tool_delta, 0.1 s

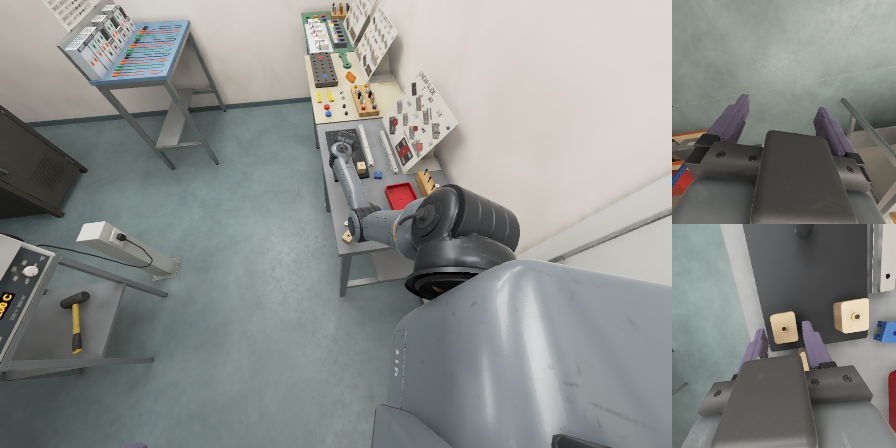R 23 760 742, -5 94 35, 99 0 15, 50. L -469 706 -242, 0 100 0, 22 0 98, 94. Base. Head -77 60. Camera 1674, 0 87 50, 100 0 0

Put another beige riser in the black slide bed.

R471497485500500500506 L499499500500500500500 B500500500 E500500
